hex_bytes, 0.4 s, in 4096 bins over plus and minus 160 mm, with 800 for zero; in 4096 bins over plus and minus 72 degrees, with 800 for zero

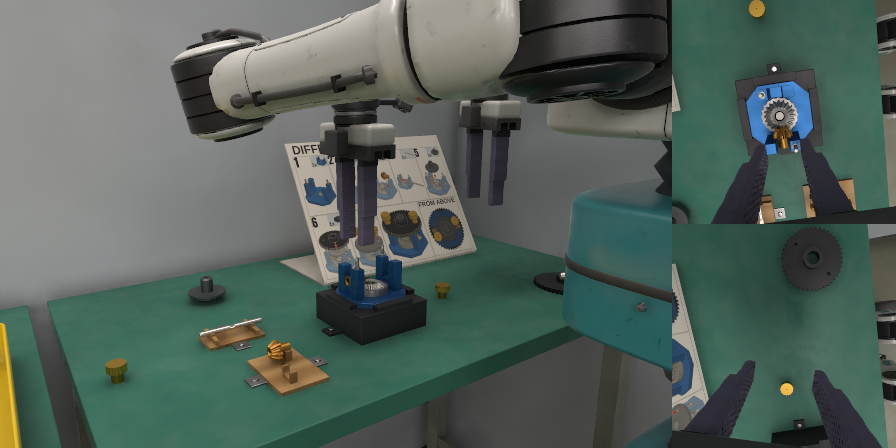R 266 169 947, 0 100 0, 26 0 -97, 66. L 30 199 786, 1 100 1, 55 0 -84, 38. Base. Camera 351, 0 23 97, 100 1 0

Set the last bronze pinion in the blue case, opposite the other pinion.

8008008008008008007BF4488DE8288067FF7FFACC800800800
